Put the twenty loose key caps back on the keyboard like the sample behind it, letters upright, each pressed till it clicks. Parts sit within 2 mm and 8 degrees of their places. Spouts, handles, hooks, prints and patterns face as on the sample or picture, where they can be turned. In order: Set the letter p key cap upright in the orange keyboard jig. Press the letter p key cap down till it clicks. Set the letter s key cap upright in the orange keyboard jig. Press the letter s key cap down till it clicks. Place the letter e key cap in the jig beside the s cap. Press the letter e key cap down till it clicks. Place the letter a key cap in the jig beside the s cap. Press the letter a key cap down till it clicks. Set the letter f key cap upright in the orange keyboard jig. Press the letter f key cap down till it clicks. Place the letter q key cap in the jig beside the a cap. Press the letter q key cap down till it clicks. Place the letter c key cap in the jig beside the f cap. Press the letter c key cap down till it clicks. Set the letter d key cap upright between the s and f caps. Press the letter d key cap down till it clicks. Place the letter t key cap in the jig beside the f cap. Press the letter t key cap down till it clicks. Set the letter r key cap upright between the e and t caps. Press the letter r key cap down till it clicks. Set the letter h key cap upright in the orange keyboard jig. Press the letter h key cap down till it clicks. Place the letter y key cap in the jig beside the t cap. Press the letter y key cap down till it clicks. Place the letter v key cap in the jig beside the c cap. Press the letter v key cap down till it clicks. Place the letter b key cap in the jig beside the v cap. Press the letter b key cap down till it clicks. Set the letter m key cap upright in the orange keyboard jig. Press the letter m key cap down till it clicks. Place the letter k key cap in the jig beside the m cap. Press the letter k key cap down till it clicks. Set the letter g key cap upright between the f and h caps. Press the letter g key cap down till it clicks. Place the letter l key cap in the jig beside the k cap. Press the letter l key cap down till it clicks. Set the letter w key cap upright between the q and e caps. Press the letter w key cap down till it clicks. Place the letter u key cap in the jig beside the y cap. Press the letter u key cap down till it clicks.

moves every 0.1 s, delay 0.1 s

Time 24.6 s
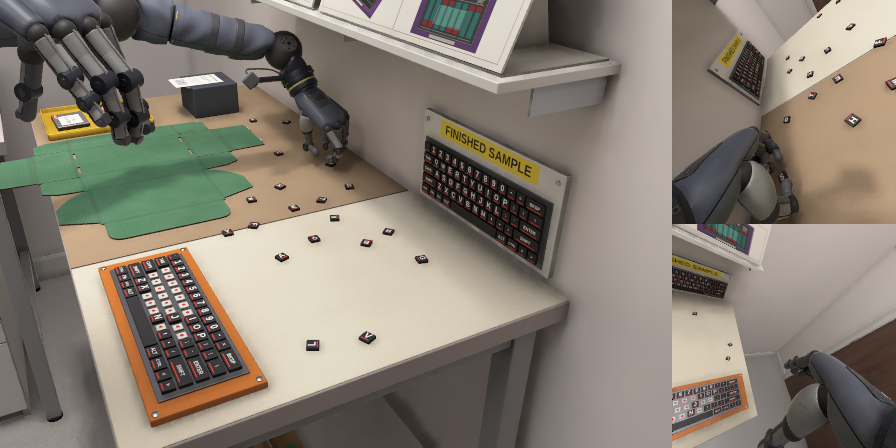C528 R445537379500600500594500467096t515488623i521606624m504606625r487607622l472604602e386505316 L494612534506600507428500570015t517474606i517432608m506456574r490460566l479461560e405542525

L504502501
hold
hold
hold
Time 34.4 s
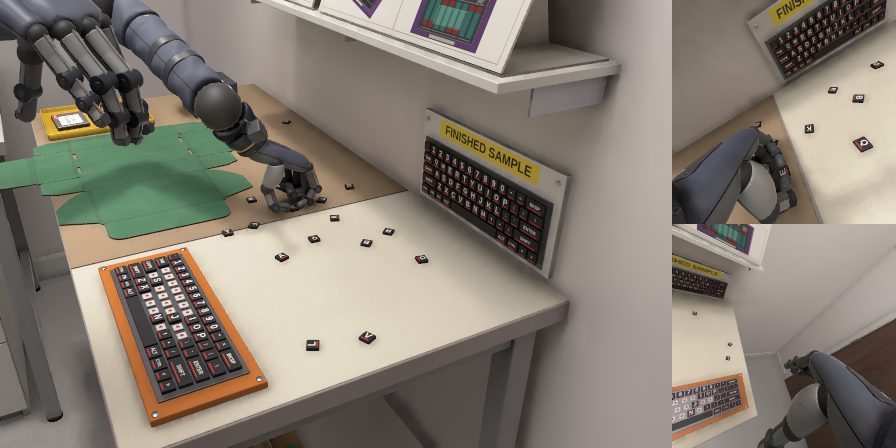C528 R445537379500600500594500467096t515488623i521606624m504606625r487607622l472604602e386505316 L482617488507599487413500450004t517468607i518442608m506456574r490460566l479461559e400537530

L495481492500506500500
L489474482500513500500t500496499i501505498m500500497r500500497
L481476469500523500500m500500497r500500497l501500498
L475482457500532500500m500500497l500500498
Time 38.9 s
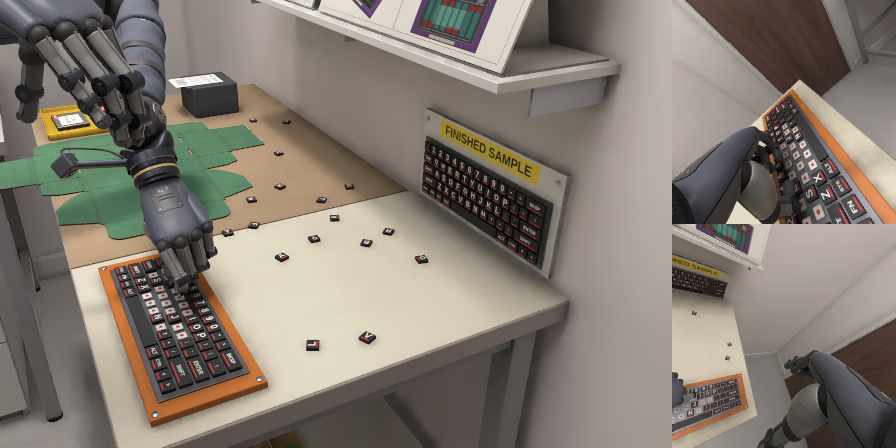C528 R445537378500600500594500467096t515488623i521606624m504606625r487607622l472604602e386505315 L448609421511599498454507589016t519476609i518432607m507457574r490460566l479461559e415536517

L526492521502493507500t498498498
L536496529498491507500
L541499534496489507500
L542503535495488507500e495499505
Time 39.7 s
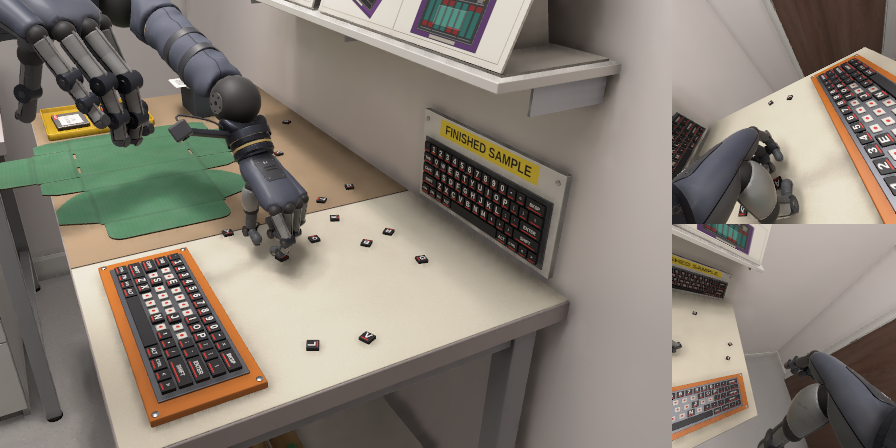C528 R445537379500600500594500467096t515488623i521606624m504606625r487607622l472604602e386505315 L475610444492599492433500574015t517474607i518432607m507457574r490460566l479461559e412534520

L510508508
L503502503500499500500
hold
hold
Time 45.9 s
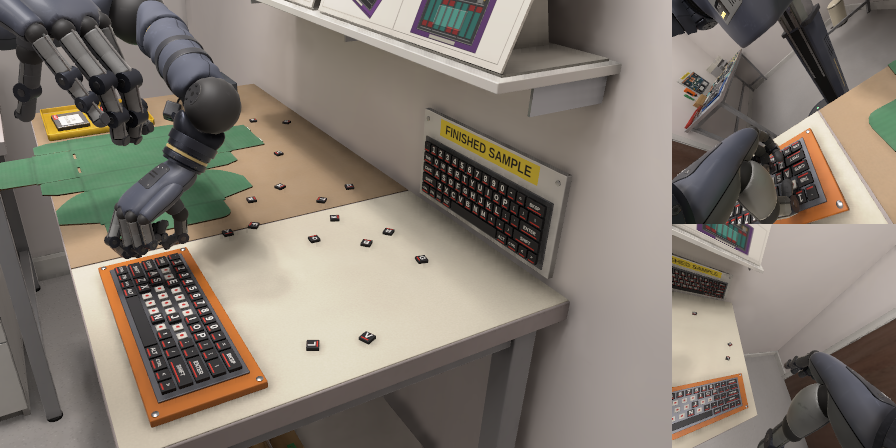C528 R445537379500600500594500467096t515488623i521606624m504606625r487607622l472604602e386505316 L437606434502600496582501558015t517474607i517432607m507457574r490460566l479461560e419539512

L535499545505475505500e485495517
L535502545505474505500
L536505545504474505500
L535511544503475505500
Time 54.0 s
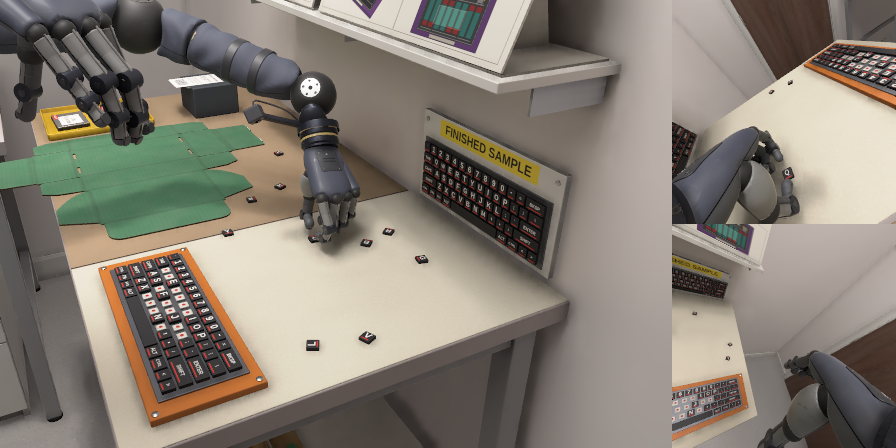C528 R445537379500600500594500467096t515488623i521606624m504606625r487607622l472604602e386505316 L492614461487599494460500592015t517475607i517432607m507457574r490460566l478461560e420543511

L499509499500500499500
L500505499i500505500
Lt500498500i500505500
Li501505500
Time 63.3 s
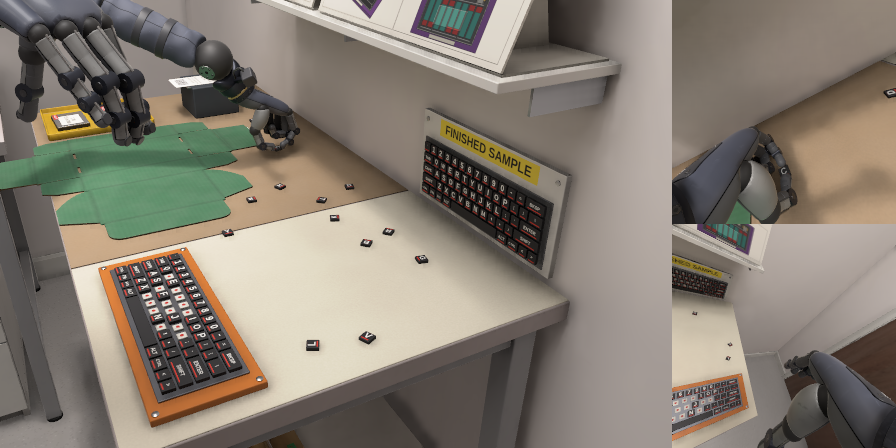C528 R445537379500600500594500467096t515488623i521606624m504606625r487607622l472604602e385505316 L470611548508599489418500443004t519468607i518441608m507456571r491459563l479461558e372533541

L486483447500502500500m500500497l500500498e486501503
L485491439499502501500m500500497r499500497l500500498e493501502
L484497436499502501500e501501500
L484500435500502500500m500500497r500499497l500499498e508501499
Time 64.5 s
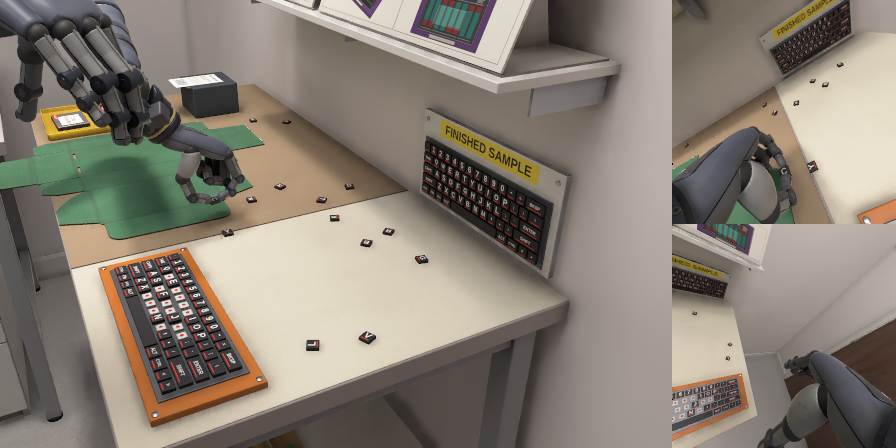C528 R445537379500600500594500467096t515488623i521606624m504606625r487607622l472604602e385505316 L451605470507599488414500450004t518468607i519442609m507456565r490458558l478459553e390535535

L484500435500503500500
L484501436
L483503436500502501500
L484507437e547513437
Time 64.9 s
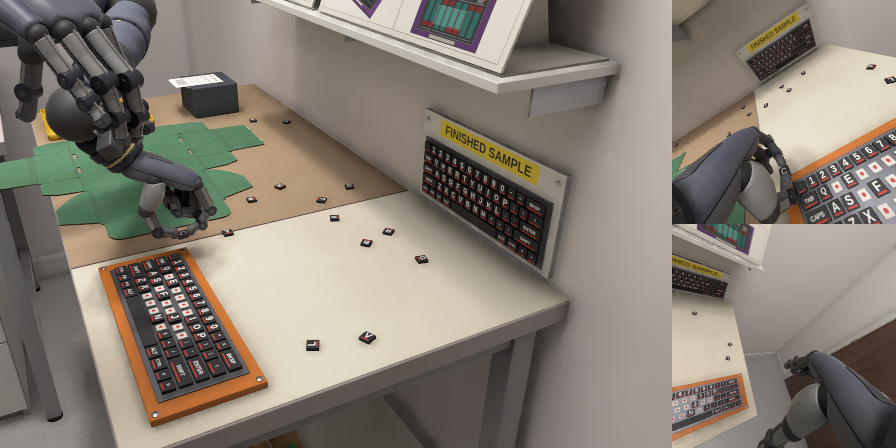C528 R445537379500600500594500467096t515488623i521606624m504606625r487607622l472604602e385505316 L444606443507599488412501452004t518468607i519442609m507456565r490458558l478459553e414539518

L485510441499502500500
L488510454
L491508470500501500500
L496504486
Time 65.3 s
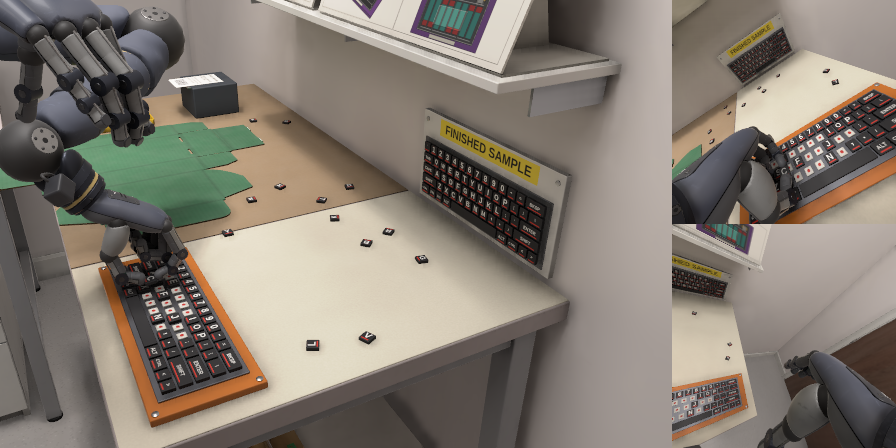C528 R445537378500600500594500467096t515488623i521606624m504606625r487607622l472604602e385505316 L439609422507599488411500454004t518468607i519442609m507456565r490458558l478459553e430545493

L499501496
L500500500
hold
Lt500497498i501505498
L501503499t500499499i500502499
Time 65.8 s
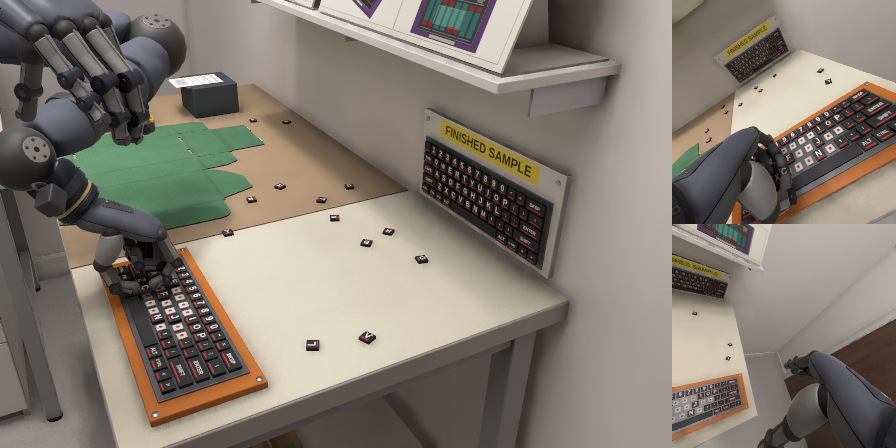C528 R445537379500600500594500467096t515488623i521606624m504606625r487607622l472604602e385505316 L438610419507599488411500454004t518468607i519442609m507456565r490458558l478459553e431547489

L502505499t500501500i500499500
L501505499t500503501i500498500
L500504500t500504500i500496500
L500502500t500507501i499491499m500500502r500501502l500501501
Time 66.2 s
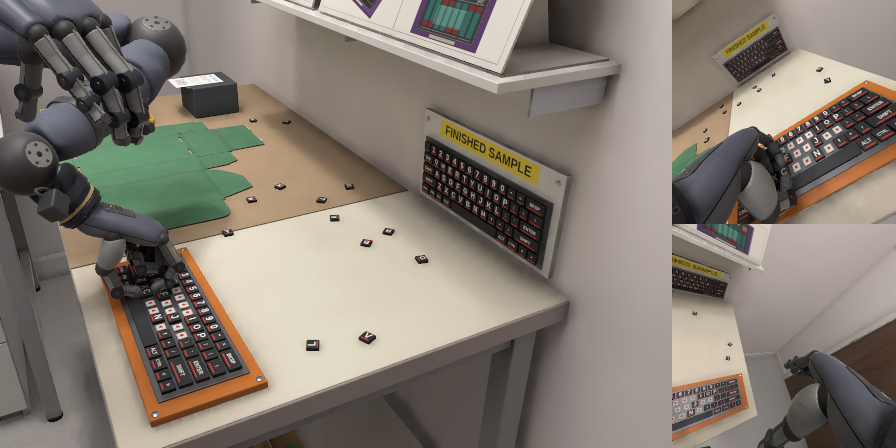C528 R445537379500600500594500467096t515488623i521606624m504606625r487607622l472604602e385505316 L438612418506599488411500454005t518469607i519441609m507456565r490458558l478459553e431548488

Lt499508500i498489499m500501505r500500502l501502503
L500498500t499509500i498490499m500500506r501503504l500501503
L501495501501500501500i499497500m499500506r501502504
L506494503509500502500t499502500i500501500m499500505l500500502e505491491
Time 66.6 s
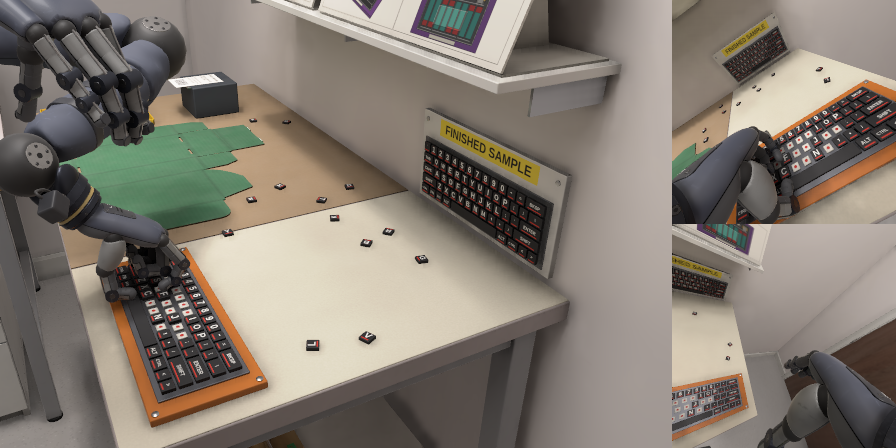C528 R445537379500600500594500467096t515488623i521606624m504606625r487607622l472604602e385505316 L438612418506599488411500454017t517476607i517431607m507457569r490459560l478460555e431548489

L511496505516500503500t500496500r500500502e508489480
L511499504516500502500r499499503l501501503e509485477
L508502503512500502500i500501500r500500502l500500502e507485480
L505504502507500501500r500500502l500500502
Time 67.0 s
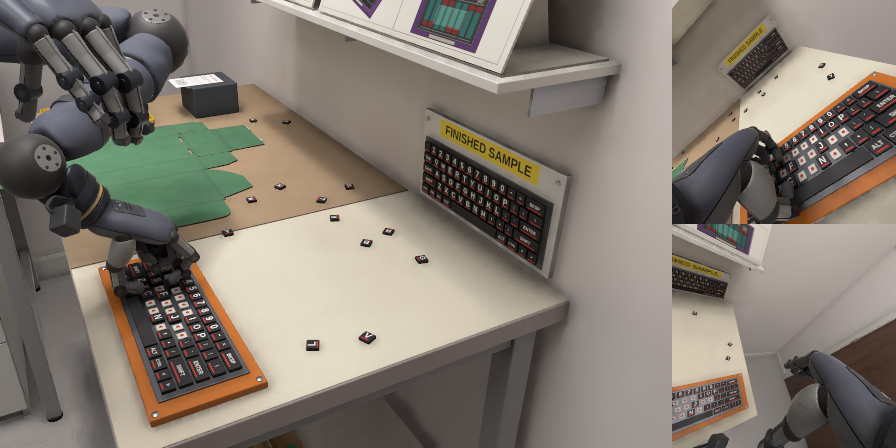C528 R445537379500600500594500467096t515488623i521606624m504606625r487607622l472604602e385505316 L442610421503600505411505455017t517476607i517431608m506457574r490461564l478461557e434544483

L501507501r500499501l500500501
L499510501
L500512501
hold
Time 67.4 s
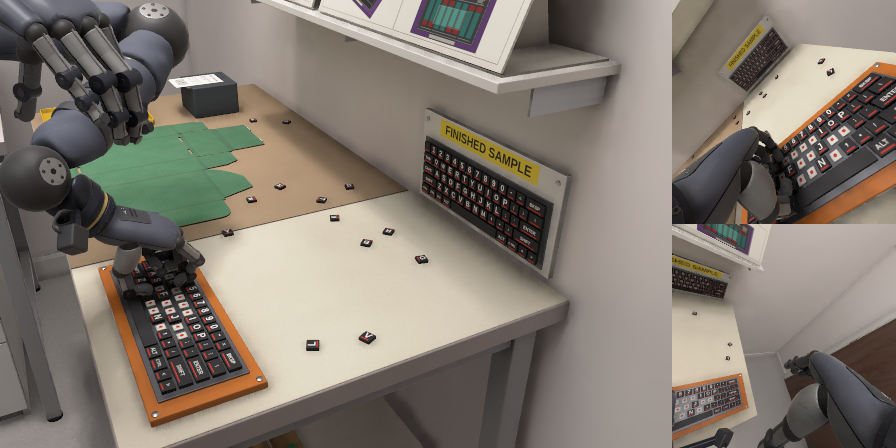C528 R445537379500600500594500467096t515488623i521606624m504606625r487607622l472604602e385505316 L443612421502599511411507455014t517474605i517432608m506457574r490460566l478461559e435542479

L501510502t501501502
L501509502
Lt502502503
L501508502t502502504
L501504502t502503504
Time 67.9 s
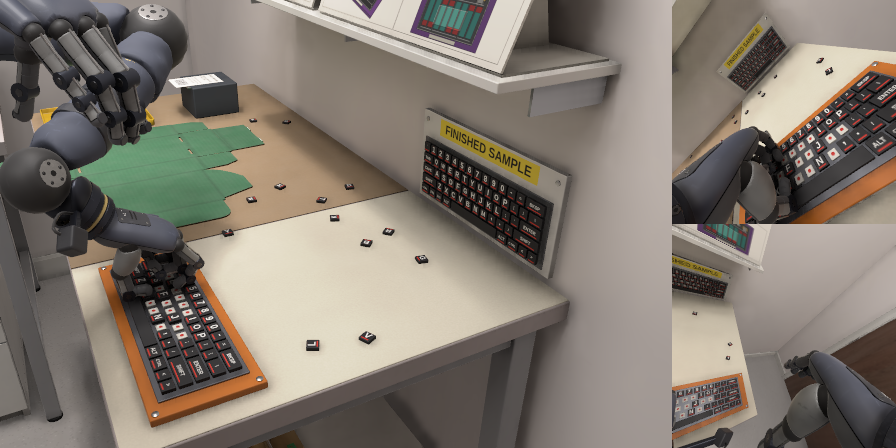C528 R444537379500600500594500467096t515488623i521606624m504606625r487607622l472604602e385505316 L443612421502599510411506455013t516473603i517432608m506457574r490460566l478461559e435543479

L501499502t502503505
L501492502t502504505e502487499
L501486502500500500500t501503505e502479501
L506485508498501502500t500501501e498478515
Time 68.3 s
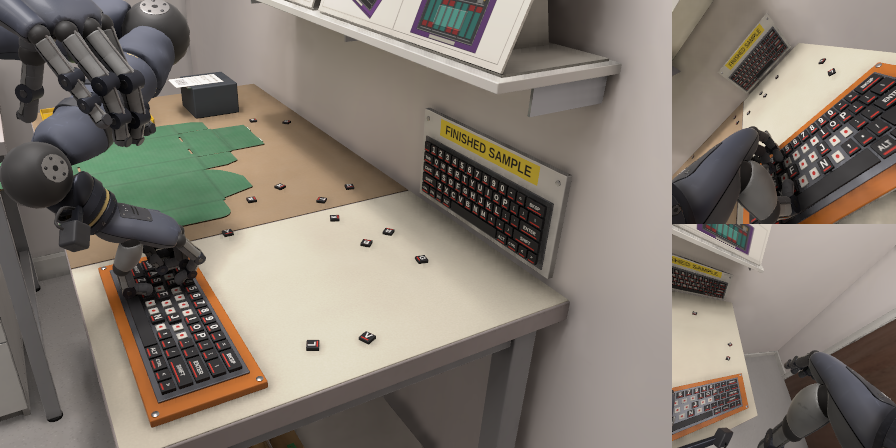C528 R445537379500600500594500467096t515488623i521606624m504606625r487607622l472604602e385505316 L443611421502599511411506455016t518475607i517432608m506457574r490460566l478461559e435540480

L513488519496501505500t499498498
L524492534495503504500
L533495545496504501500t499498498
L537498553496505499500
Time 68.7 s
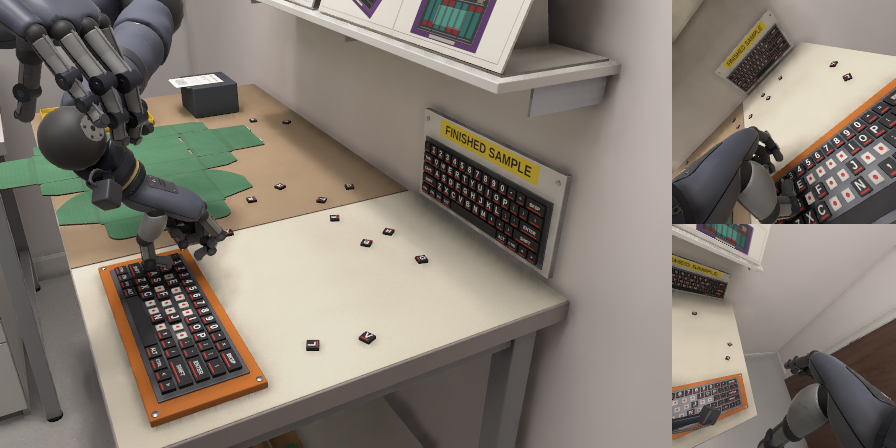C528 R445537378500600500594500467096t515488623i521606624m504606625r487607622l472604602e385505316 L450606431497600505409499458015t517475607i517432608m506457574r490460566l478461559e431534492

L538499554496505498500
L539499555496505498500
L540500555497505498500
L540500555497505498500e467499533
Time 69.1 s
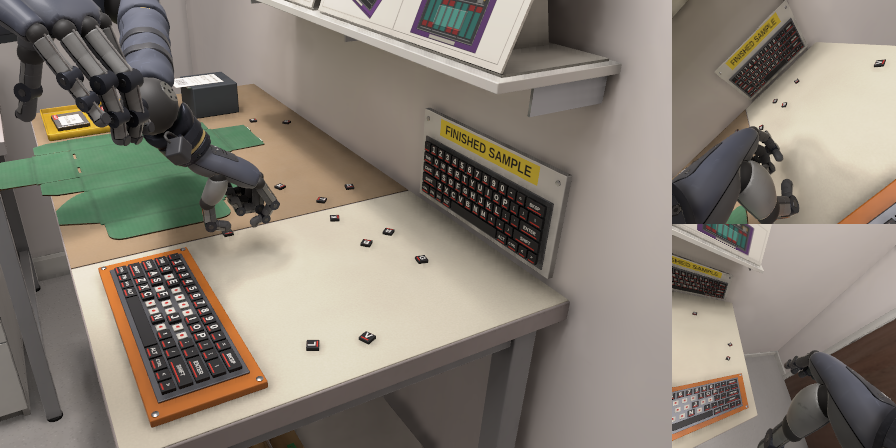C528 R445537379500600500594500467096t515488623i521606624m504606625r487607622l472604602e385505316 L465605451499600500407499464015t517474607i517432608m506457574r490460566l478461559e417533516

L540500554496506498500e471499525
L539500554496506498500e476500520
L539501555496505498500e483501514
L540501554496505498500e490500507
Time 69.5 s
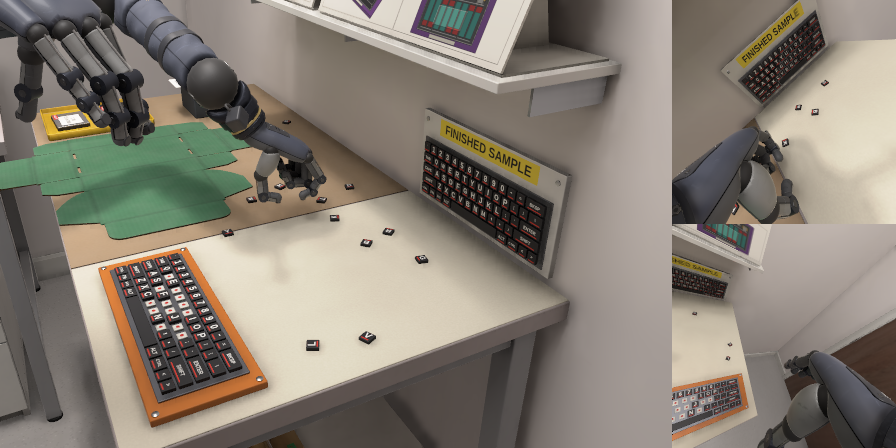C528 R445537379500600500594500467096t515488623i521606624m504606625r487607622l472604602e385505315 L483606478501600494404499473015t517474607i517432608m506457574r490460566l478461559e404533527

L540504554496505499500e499500502
L538512552496505499500
L536518548496505499500
L528518537497504499500
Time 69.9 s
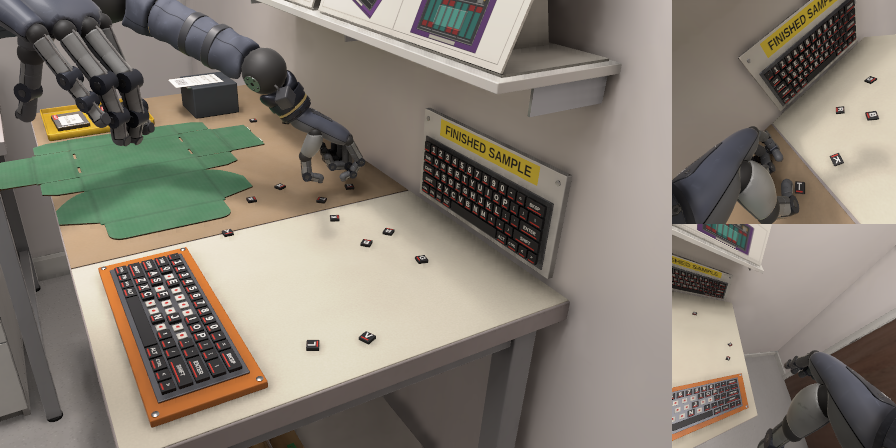C528 R445537379500600500594500467096t515488623i521606624m504606625r487607622l472604602e385505315 L500609500501599488402499480015t517474607i517432608m506457574r490460566l478461559e403534528

L519514525
L510509511500501499500
L503503502
L500500499
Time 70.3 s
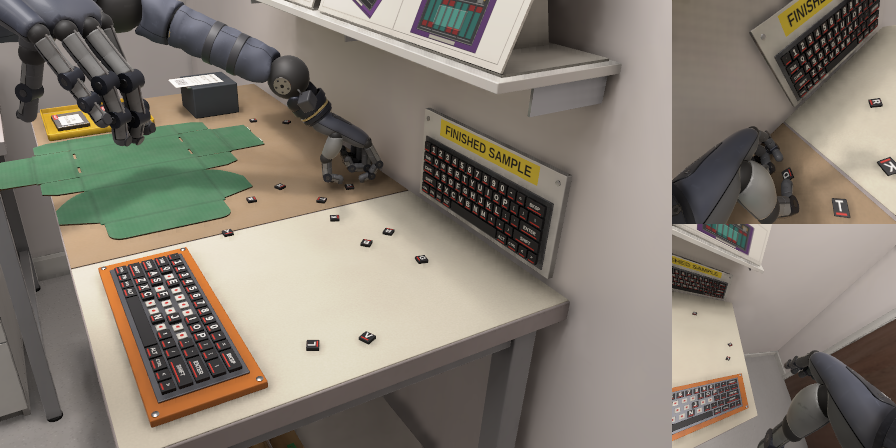C528 R445537379500600500594500467096t515488623i521606624m504606625r487607622l472604602e385505316 L507614510502599486401500483015t517474607i517432608m506457574r490460566l478461559e408537524

hold
L500501499t501497500i501504500
L499505499500499500500t501496500i501505500
L498508500500497500500
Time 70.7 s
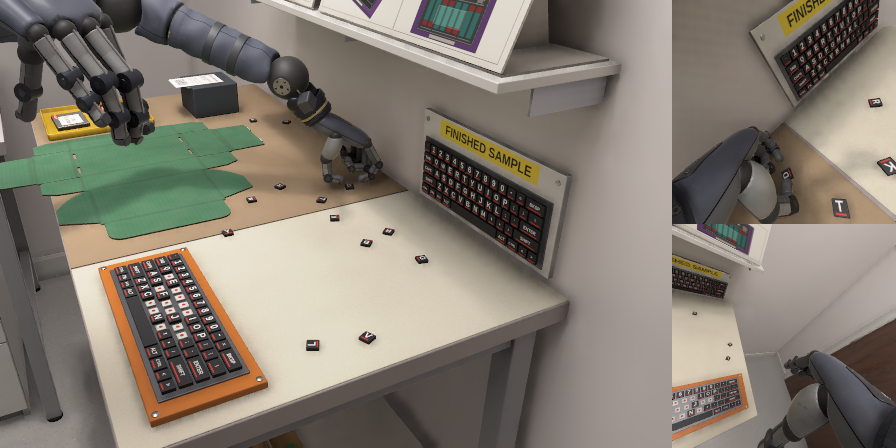C528 R445537379500600500594500467096t515488623i521606624m504606625r487607622l472604602e385505316 L507614510502599486401500483014t517474607i517432608m506457574r490460566l478461559e408537524

L498508500t500497500i500505500
L499505500i500505500
Lt500498500i500505500
Lt500497500i501505500
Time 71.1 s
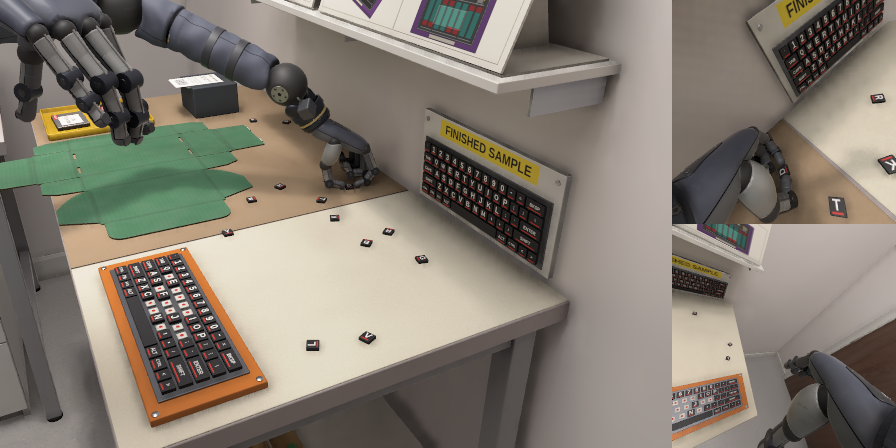C528 R445537379500600500594500467096t515488623i521606624m504606625r487607622l472604602e385505316 L506617510503599486402500481007t518470607i518438608m506457574r490460566l478461559e408537524

Lt500497500i501505500
Lt500501499i500501499
L500497500t500499498i500502498m500500499r500500499l501500499
L499491498500501500500t500497498i500503498m500500497r500500497l501500497
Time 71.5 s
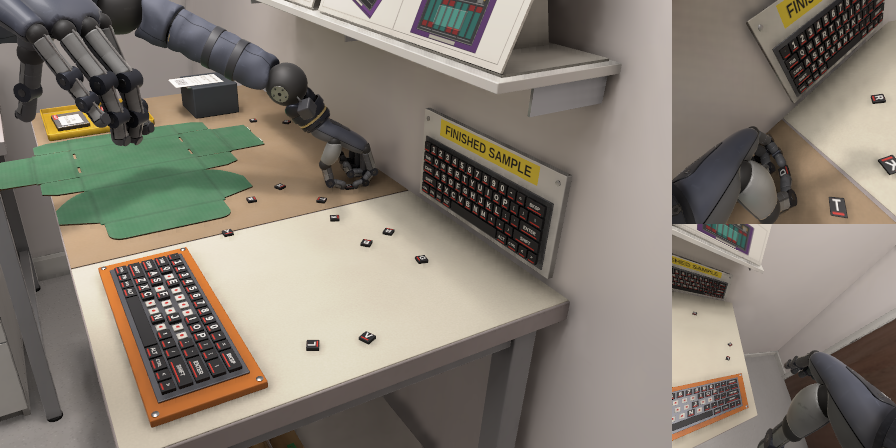C528 R445537379500600500594500467096t515488623i521606624m504606625r487607622l472604602e385505316 L506617510503599486402500480005t518469606i518442608m506457574r490460566l478461559e408537524

L494480491500504500500
L486474482500508500500i501504499m500500497r500500497
L476476468500513500500i501505498m500500497r500500497l500500498
L467483456500518500500m500500497l500500498
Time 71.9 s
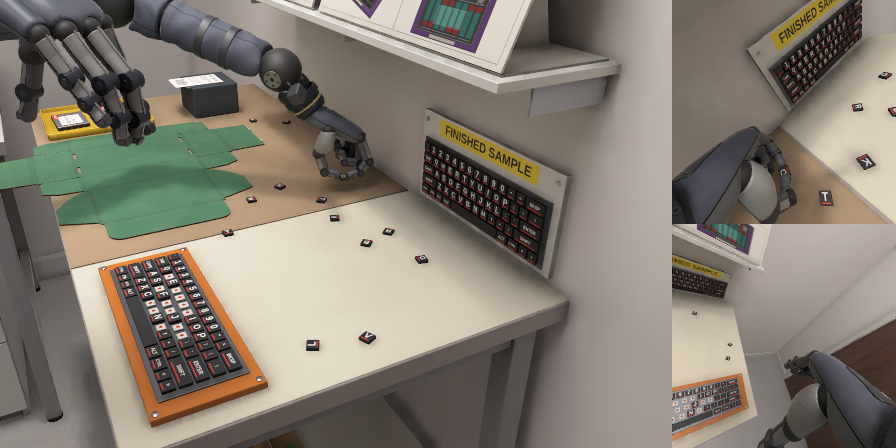C528 R445537379500600500594500467096t515488623i521606624m504606625r487607622l472604602e385505316 L504610506502599486401500486003t518468606i518441608m506457571r490460563l479461557e405535527

L463491449499522500500m500500497r500500497l501499498
L461497446499523500500m500500497l501499498
Re500500500 L460500445500523500500e492497505
L460500445500523501500t500497498m500499498r500499498l500499498
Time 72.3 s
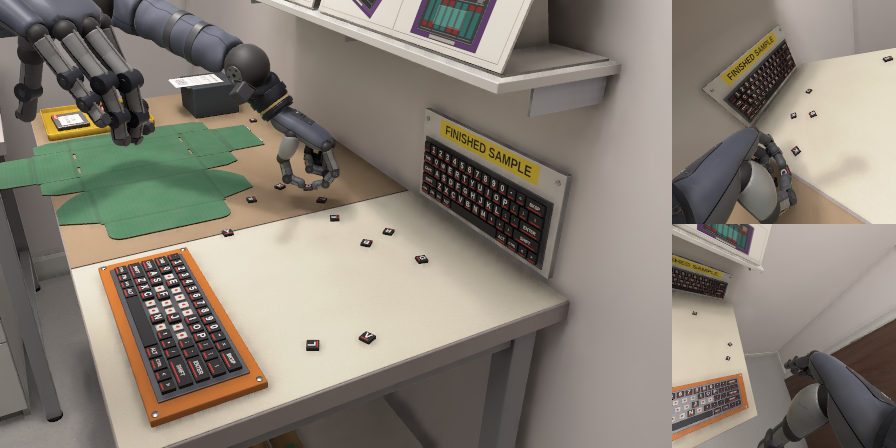C528 R445537379500600500594500467096t515488623i521606624m504606625r487607622l472604602e385505316 L487605483498599486402501520003t518468607i518441608m506457567r490460560l479460554e397535531

L460500445499524501500
L459501445499524501500
L460500445499523500500m500500499r499499499
L460500445500523500500
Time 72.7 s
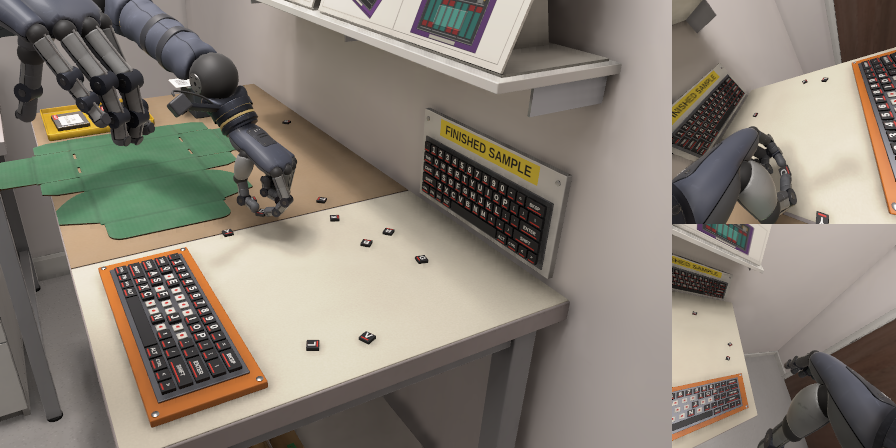C528 R445537379500600500594500467096t515488623i521606624m504606625r487607622l472604602e385505316 L470605460493599488414500551004t518468607i518441608m506456565r490459558l479459552e397534532

L460501445500523501500e519498488
L460502445500523501500e524497484
L461506447499522500500e526499480
L464510451499521500500
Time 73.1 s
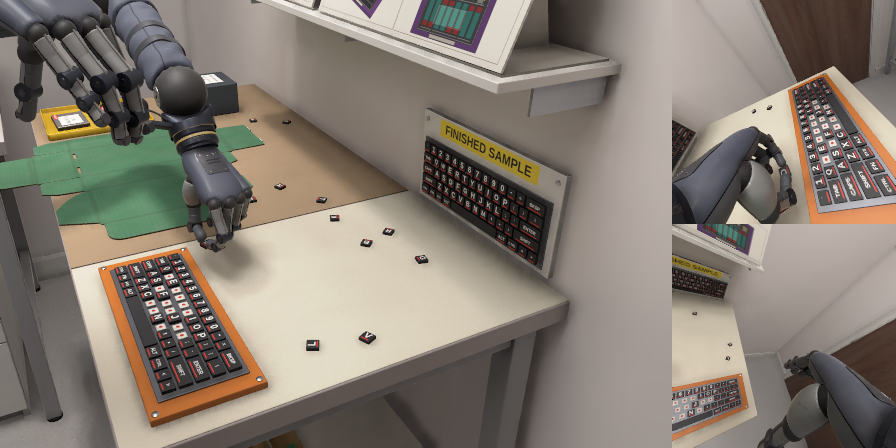C528 R445537379500600500594500467096t515488623i521606624m504606625r487607622l472604602e386504315 L453606436490599491436500577004t518468607i518441608m506456564r490458558l479459552e404534527

L472510462499516500500
L481508475500511500500
L490504487
hold
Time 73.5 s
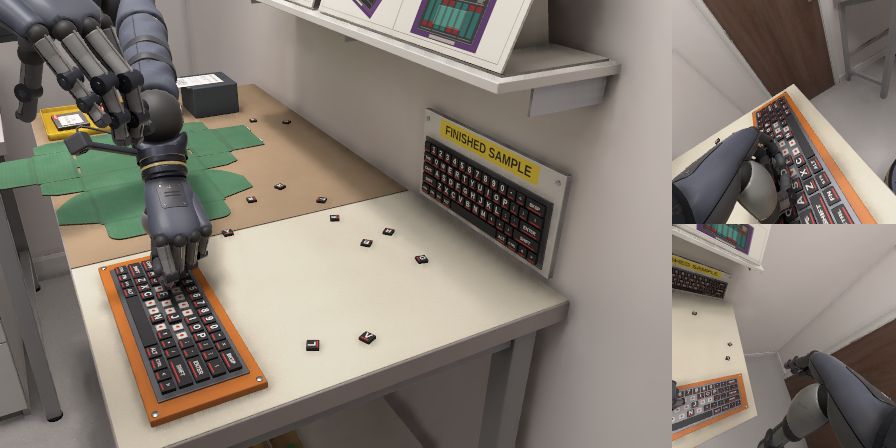C528 R445537379500600500594500467096t515488623i521606624m504606625r487607622l472604602e385505316 L442610422488599494454500589004t518468607i518441608m506456564r490458558l479459552e414535519

hold
hold
L499503501500501501500t500498499i500503498
L498507502t500499499i500501499
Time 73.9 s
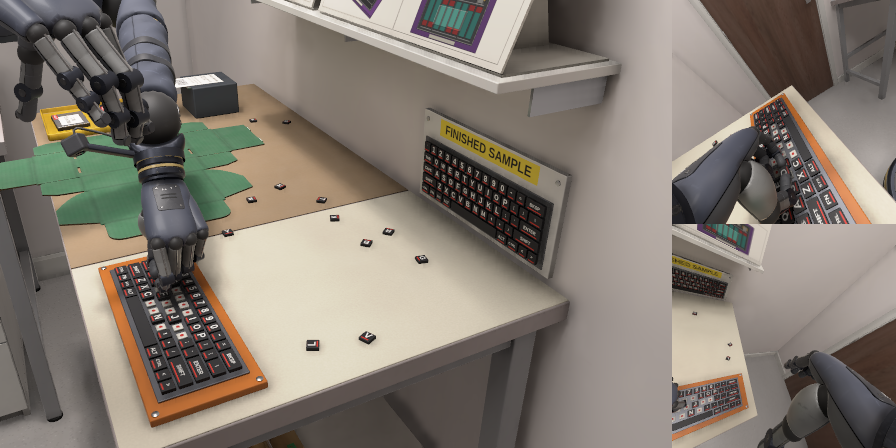C528 R445537379500600500594500467096t515488623i521606624m504606625r487607622l472604602e385505316 L442610422488599493454500589004t518468607i518441608m506456564r490458558l479459552e414535518

L498507501t500501500i500499500
L499504501t500502500i500498500
L500502500t500504501i500496500
L500501500t500505500i500495500
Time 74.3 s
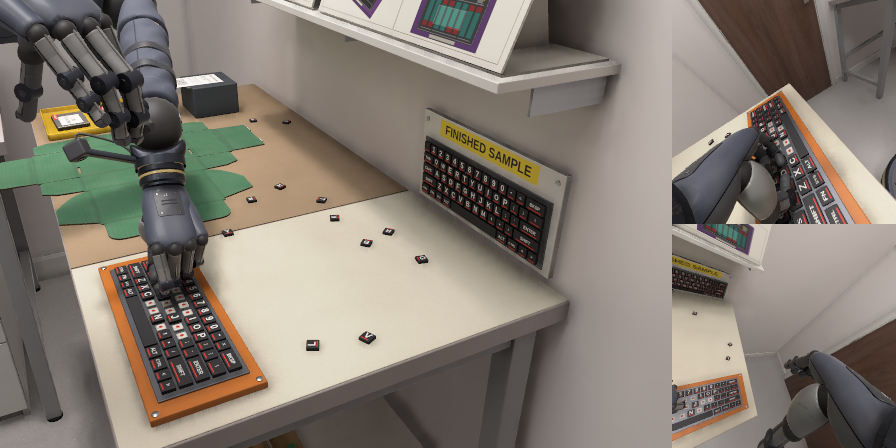C528 R445537379500600500594500467096t515488623i521606624m504606625r487607622l472604602e385505316 L441612422487599493455500589004t518468606i518441608m506456564r490458558l479459552e414536518

L500498500t499508500i498490500m500501504r500500503l500501503
L500495499500500499500t499509501i498491500m500500506r500500504l500501504
L503494494501500491500t499504500i499495500m500501507r500501503l500501503
L505496489503500483500t500499500i500499500m500500506r500500502l500500502
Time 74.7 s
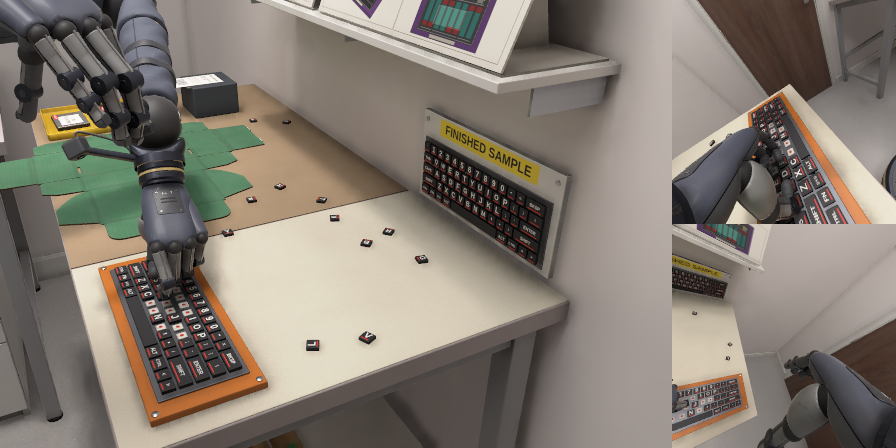C528 R445537379500600500594500467096t515488623i521606624m504606625r487607622l472604602e385505316 L442611422489599494455501589018t517477607i517430608m506457569r490459561l478460555e414536518

L505498488503500483500i500502500r500500502l500500502
L503501491502500488500r500500502
L502504495501500494500r500500502
L501508499500500498500m500500501r500500502l501500502
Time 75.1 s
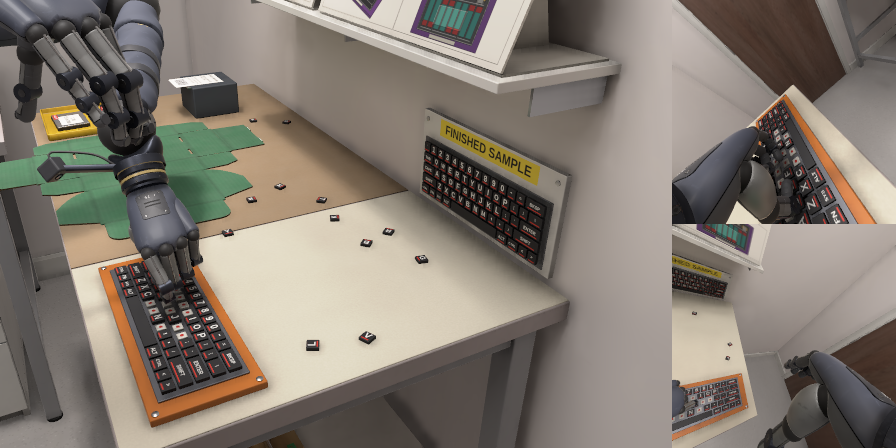C528 R445537379500600500594500467096t515488623i521606624m504606625r487607622l472604602e385505316 L444611418510600498456506589015t517475606i517432608m506457573r490459563l478460557e416538516

L500510500r500500502
L499511501
L500510501r500501501l500501501
L501510500r500501501
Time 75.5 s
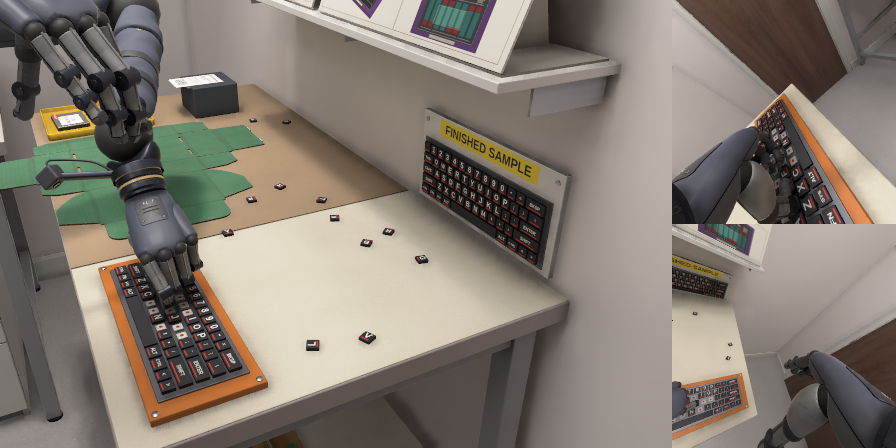C528 R444537379500600500594500467096t515488623i521606624m504606625r487607622l472604602e385505316 L444612418511599497456507589014t516473604i517432608m506457574r490459565l479460559e417539515

Lt502502504
hold
L501508500
L501505500t502503505
L502499500
L502493500t503503505e499494502
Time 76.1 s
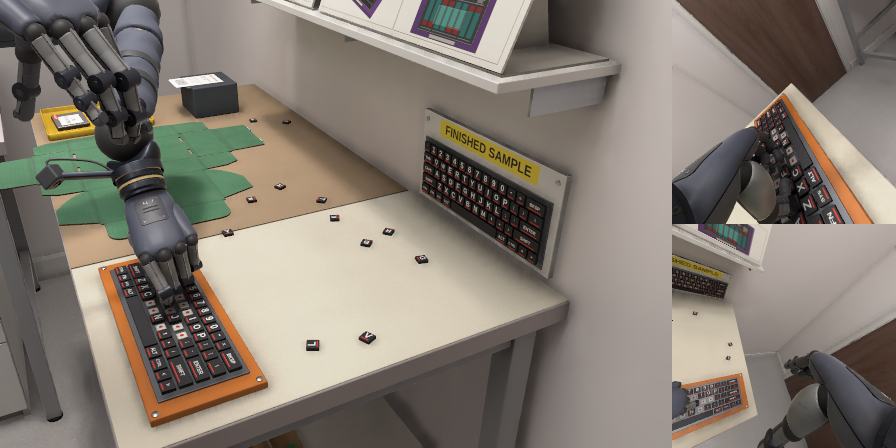C528 R445537379500600500594500467096t515488623i521606624m504606625r487607622l472604602e385505316 L444612418510599498456507589014t516473605i517432608m506457574r490460566l478461560e417539515

L502487502500499500500t502503503e498492503
L505485509502497502500t500501500e497488504
L512488519505494504500t499499498
L522492533503490505500t499498497
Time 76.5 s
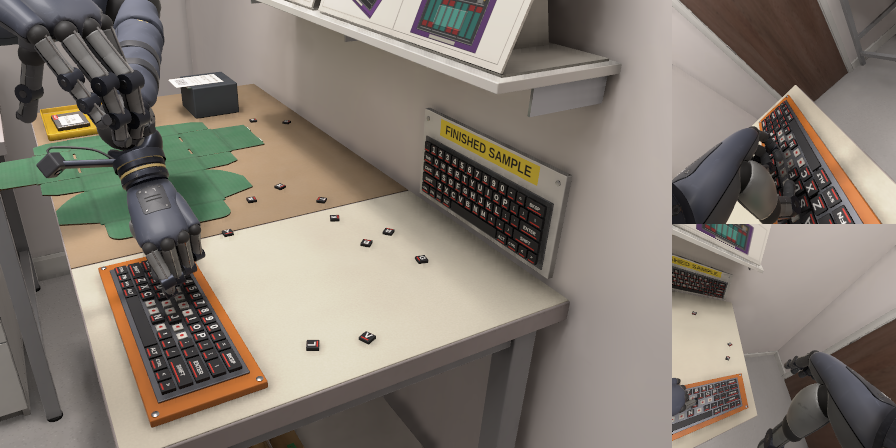C528 R445537378500600500594500467096t515488623i521606624m504606625r487607622l472604602e385505315 L445608418510600498455506589017t519476609i517432608m506457574r490460566l478461560e416536516

L530495545500486505500
L534497553498484504500
L536499556497484503500
L536500556497483503500
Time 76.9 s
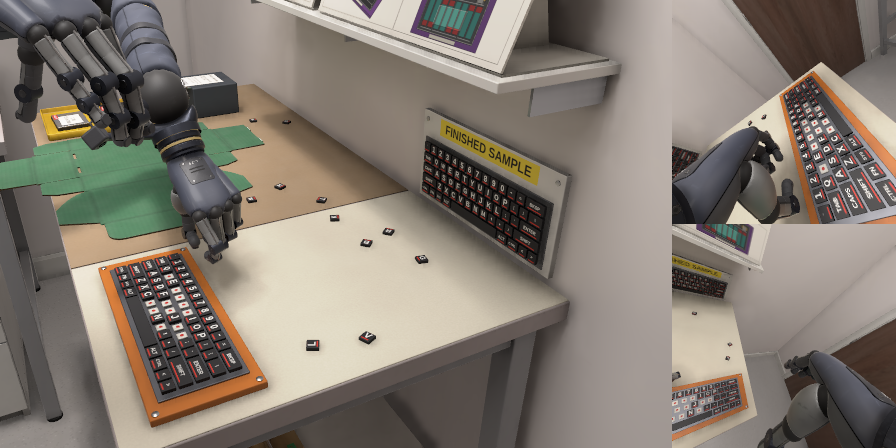C528 R445537379500600500594500467096t515488623i521606624m504606625r487607622l472604602e385504315 L456605437502600502438500579015t518474606i517432608m506457574r490460566l478461560e408533524

L536501555497483503500
L536501555497483503500
L536501556497483503500
L536502556497483502500
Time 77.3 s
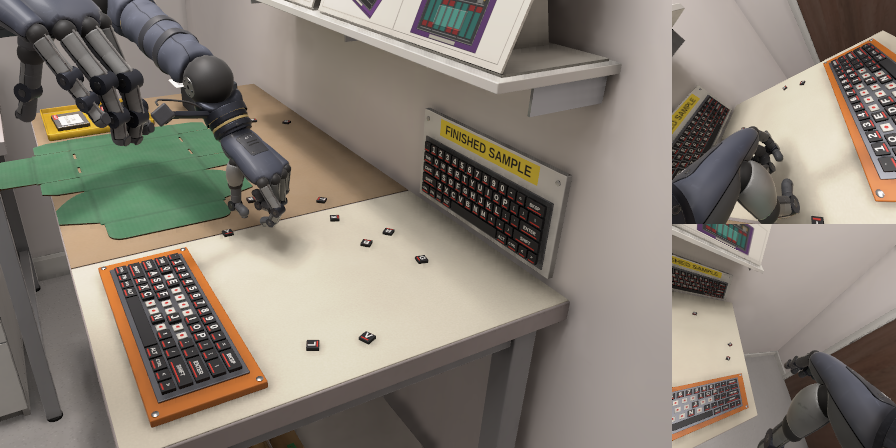C528 R445537379500600500594500467096t515488623i521606624m504606625r487607622l472604602e385504315 L471606460497600496421500561015t518474606i517432608m506457574r490460566l478461560e399534530

L535505555497483502500
L535511553496484502500e506500497
L532517550496485502500e510501494
L525517539498488500500e510502494
